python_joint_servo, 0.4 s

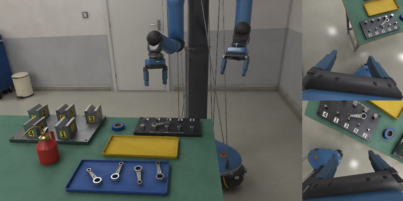R joints 37 -9 122 4 -101 128, 361 -402 168, 21 -7 -97, 27 -95 13, 94. L joints -30 2 114 8 -83 163, 476 -42 214, 40 -38 -83, -74 -68 -4, 94. Torso joints 845. Base. Camera 1556 -637 597, -91 16 -40, 19 98 -6
right.servo_j([0.637, -0.149, 2.122, 0.074, -1.757, 2.238])
right.gripper.move(0.094)
left.servo_j([-0.520, 0.034, 1.981, 0.131, -1.443, 2.842])
left.gripper.move(0.094)
torso.move(0.845)
base.move(0.000, 0.000, 0.000)

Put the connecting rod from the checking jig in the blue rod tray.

right.servo_j([0.639, -0.147, 2.118, 0.074, -1.756, 2.237])
left.servo_j([-0.522, 0.035, 1.978, 0.130, -1.442, 2.843])
base.move(-0.011, -0.030, 0.041)
